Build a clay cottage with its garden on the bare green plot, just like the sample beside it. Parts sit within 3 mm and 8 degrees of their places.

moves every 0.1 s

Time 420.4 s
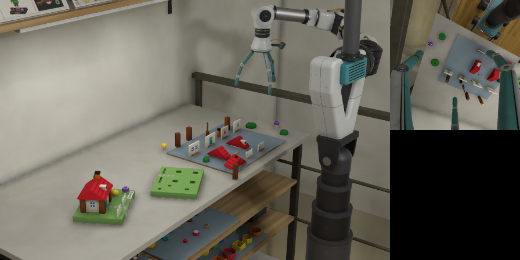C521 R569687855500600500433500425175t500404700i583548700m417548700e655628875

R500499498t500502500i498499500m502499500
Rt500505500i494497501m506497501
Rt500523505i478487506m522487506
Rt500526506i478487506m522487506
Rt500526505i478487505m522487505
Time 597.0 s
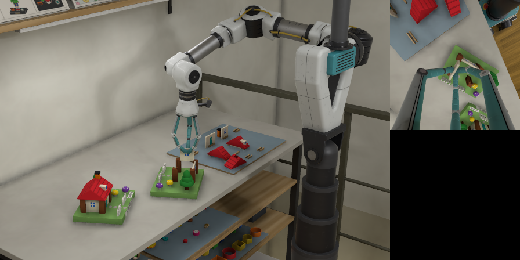C521 R496718760499600506485506401002t500491699i504505699m496505698e557613812

R500506498
R500507498
R500507499
R500507499
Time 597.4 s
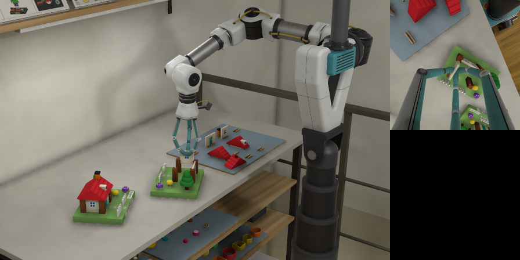C521 R496721760499600506485506401002t500491699i504505699m496505698e556614812

R500506499
R500506499
R501506499
R501506499
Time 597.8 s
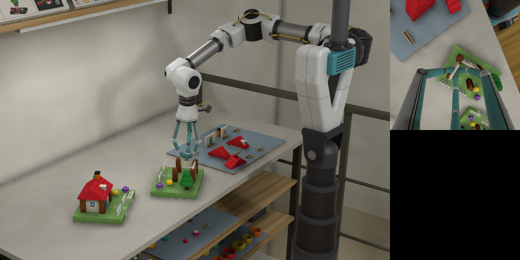C521 R495723760499600506485506401002t500491699i504505699m496505698e556616811

R501507498
R500507498
R500507499
R500506499
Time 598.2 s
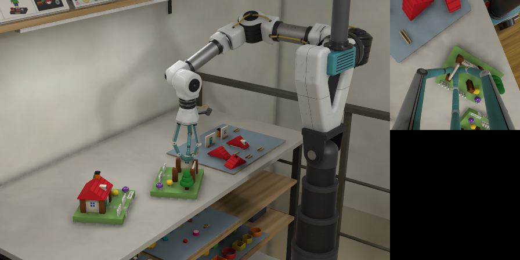C521 R496726760499600506485506401002t500491699i504505699m496505698e556617811

R500506499
R500506498
R500507499
R500506499
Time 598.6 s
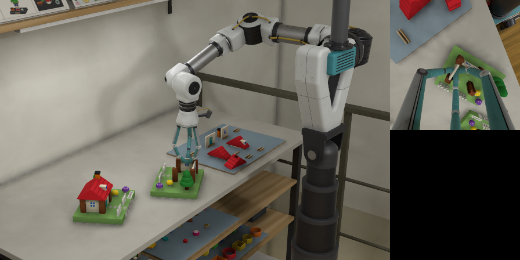C521 R496728760499600506485506401002t500491699i504505699m496505698e556619811

R500504499
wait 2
Rt500511496i489492495m510492495
Rt500504499i496497499m503497499
Rt500499500i501500500m499500500
Rt500499500i501500500m499501500
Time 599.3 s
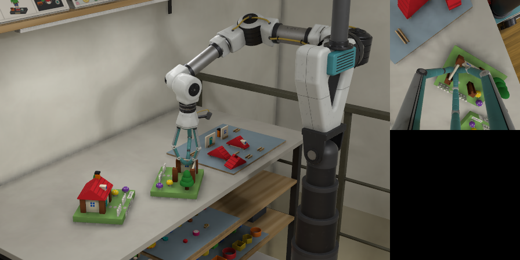C521 R496729760499600506485506401005t500489699i505506699m495506698e556619811

Rt500498500i502501500m498501500
Rt500498500i502501500m498501500
Rt500497500i504502500m497502500
hold
Ri504501500m497501500
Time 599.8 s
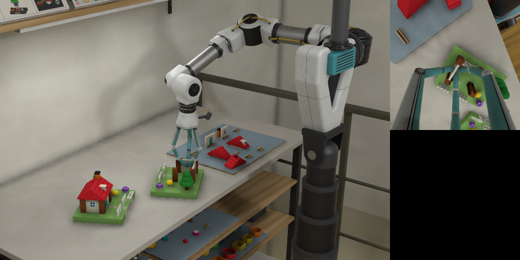C521 R496730760499600506485506401011t500486699i508507699m492508698e555620811

Rt500499500i503500500m497500501
R500498498
R500489498
R501479501500499500500i501500500m499500500
